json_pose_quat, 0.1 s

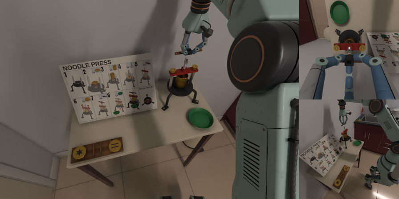R 577 46 322, 1 0 -100, 28 96 0, 22, tips 0 -19 146, 17 10 146, -16 9 145. Base. Camera 49 210 653, 62 0 -78, 0 -100 0
{"arm": {"position": [0.577, 0.046, 0.322], "rotation": [0.003, 0.140, 0.990, 0.000], "gripper": 0.022, "thumb": [0.000, -0.019, 0.146], "index": [0.017, 0.010, 0.146], "middle": [-0.016, 0.009, 0.145]}, "base": [0.000, 0.000, 0.000]}

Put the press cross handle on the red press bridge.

{"arm": {"position": [0.577, 0.046, 0.309], "gripper": 0.008, "thumb": [0.000, 0.001, 0.135], "index": [-0.007, -0.006, 0.130], "middle": [0.007, -0.004, 0.131]}}
